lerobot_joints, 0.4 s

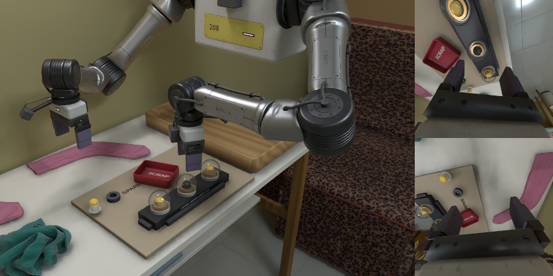R joints 38 23 -35 98 42 -115 40, 525 -184 182, 0 0 -100, 0 -100 0, 94. L joints 63 34 -90 122 63 -89 -124, 371 92 157, 0 0 -100, 53 85 0, 71. Torso joints 442. Base. Camera 990 679 683, -67 -57 -48, -65 76 1
{"right_j1.pos": 38.1, "right_j2.pos": 22.7, "right_j3.pos": -35.2, "right_j4.pos": 97.7, "right_j5.pos": 41.8, "right_j6.pos": -115.1, "right_j7.pos": 39.7, "right_grip.pos": 100, "left_j1.pos": 62.9, "left_j2.pos": 33.8, "left_j3.pos": -90.1, "left_j4.pos": 121.7, "left_j5.pos": 62.7, "left_j6.pos": -88.9, "left_j7.pos": -123.9, "left_grip.pos": 76, "t1.pos": 442.1, "forward.pos": 0.0, "left.pos": 0.0, "turn_left.pos": 0.0}

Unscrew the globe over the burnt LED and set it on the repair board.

{"right_j1.pos": 38.1, "right_j2.pos": 22.7, "right_j3.pos": -35.2, "right_j4.pos": 97.7, "right_j5.pos": 41.8, "right_j6.pos": -115.1, "right_j7.pos": 39.7, "right_grip.pos": 100, "left_j1.pos": 62.5, "left_j2.pos": 30.2, "left_j3.pos": -95.6, "left_j4.pos": 117.7, "left_j5.pos": 59.6, "left_j6.pos": -84.6, "left_j7.pos": -142.9, "left_grip.pos": 76, "t1.pos": 442.1, "forward.pos": 0.0, "left.pos": 0.0, "turn_left.pos": 0.0}
